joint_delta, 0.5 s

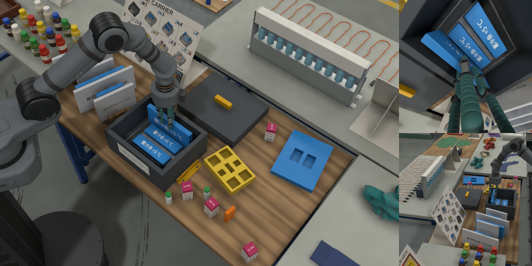R joints -20 14 49 100 -9 36 57, 597 98 115, 0 0 -100, -87 -50 -1, 31. Torso joints 814. Base. Camera 376 -831 1345, 21 55 -81, 94 -33 2

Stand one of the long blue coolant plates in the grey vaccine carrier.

R500498476503484527502515 B500500500
